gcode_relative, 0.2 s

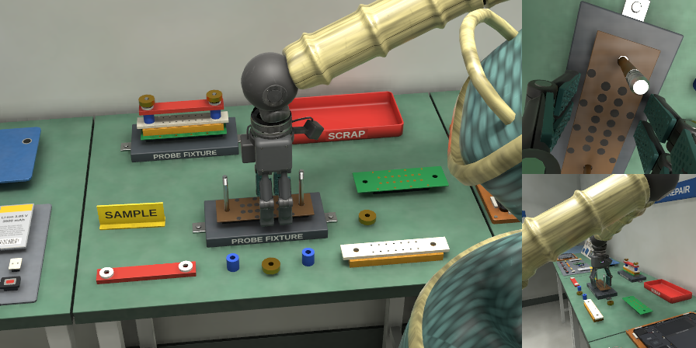R 670 -112 48, 0 0 -100, -87 50 0, 68. Camera -243 524 963, 66 -44 -61, -57 -82 -3

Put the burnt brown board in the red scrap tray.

G91 G1 X0.0 Y0.2 Z-0.5 A0.0 B0.0 C0.0 S49.5
